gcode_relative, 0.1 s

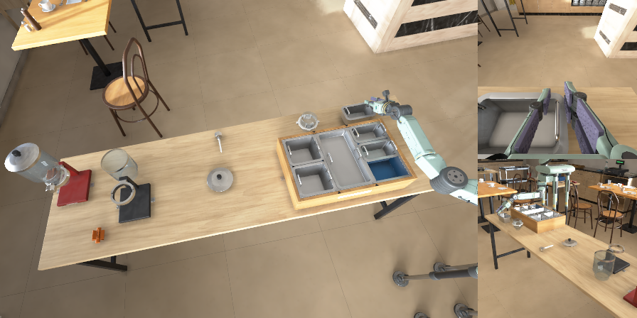R 1019 294 97, 82 0 -57, -1 -100 0, 24. Base. Camera 206 1133 1194, 49 -3 -87, -19 -98 -7

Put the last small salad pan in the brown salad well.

G91 G1 X0.0 Y0.0 Z0.0 A0.0 B0.0 C0.0 S0.1
